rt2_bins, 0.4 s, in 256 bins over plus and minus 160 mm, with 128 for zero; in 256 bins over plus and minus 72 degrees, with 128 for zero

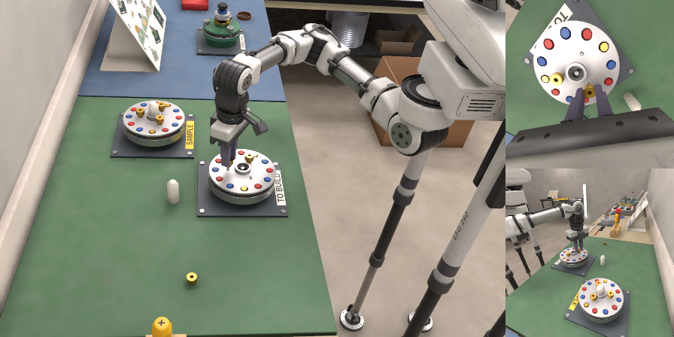R 671 -23 963, -1 0 -100, 49 87 -1, 21. Base. Camera 743 895 1729, -11 -75 -65, -99 7 8

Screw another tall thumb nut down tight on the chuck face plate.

0 128 128 124 128 128 128 254 128 128 128
